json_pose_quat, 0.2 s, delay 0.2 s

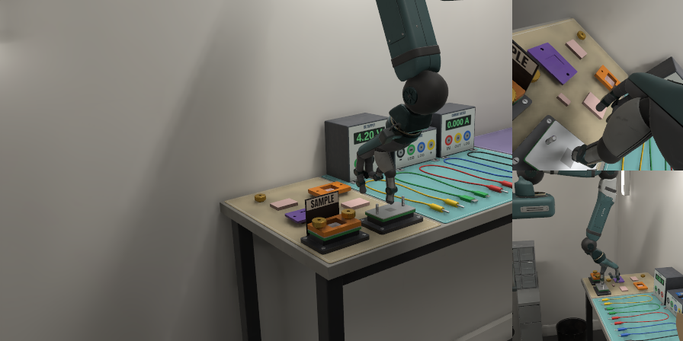R 422 -8 52, -1 0 -100, 100 -6 -1, 41, tips 15 8 125, 15 85 125, 6 43 74. Camera -325 759 430, 80 -52 -29, -56 -82 -8
{"arm": {"position": [0.422, -0.008, 0.052], "rotation": [0.002, -0.729, -0.685, 0.003], "gripper": 0.041, "thumb": [0.015, 0.008, 0.125], "index": [0.015, 0.085, 0.125], "middle": [0.006, 0.043, 0.074]}}

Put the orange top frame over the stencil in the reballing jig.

{"arm": {"position": [0.519, -0.019, 0.052], "rotation": [0.002, -0.733, -0.680, 0.003], "index": [0.015, 0.086, 0.125]}}
